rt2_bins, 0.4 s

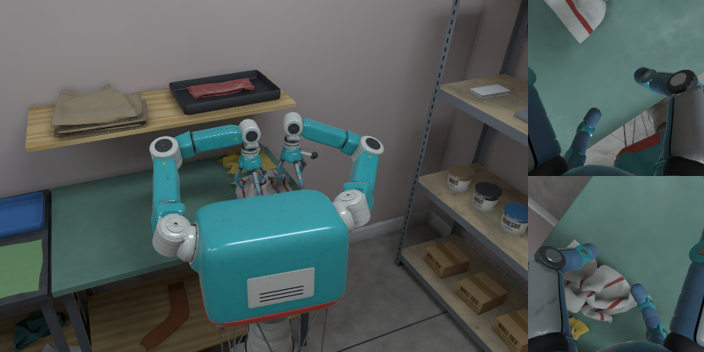R 418 -187 929, -1 0 -100, -13 99 1, 51, tips 0 -33 123, 96 0 109, 0 32 124, -93 0 112. L 394 -26 934, 0 0 -100, 13 -99 0, 51, tips 0 32 123, 96 0 108, 0 -32 124, -92 0 112. Base. Camera -930 257 1858, 81 -20 -55, -24 -97 0

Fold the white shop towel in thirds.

0 128 128 108 128 128 128 151 128 128 128 128 128 128 128 128 128 128 128 128 128 128 108 128 128 128 151 128 128 128 128 128 128 128 128 128 128 128 128 128 128 128
